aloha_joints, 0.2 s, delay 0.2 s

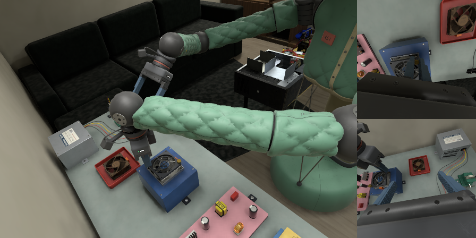R joints 73 31 -58 99 -133 73 37, 950 -53 227, 71 28 -64, 37 -93 0, 108. L joints 91 23 -85 61 -92 95 35, 1011 146 135, 0 0 -100, -6 -100 0, 12. Torso joints 546. Camera 991 620 670, -16 -74 -65, -93 34 -15
[1.590, 0.406, -1.480, 1.068, -1.612, 1.654, 0.603, 0.11, 1.273, 0.545, -1.019, 1.725, -2.320, 1.278, 0.648, 0.98, 0.546]

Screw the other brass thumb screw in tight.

[1.592, 0.406, -1.485, 1.067, -1.605, 1.651, -0.288, 0.00, 1.273, 0.545, -1.019, 1.725, -2.320, 1.278, 0.648, 0.98, 0.546]
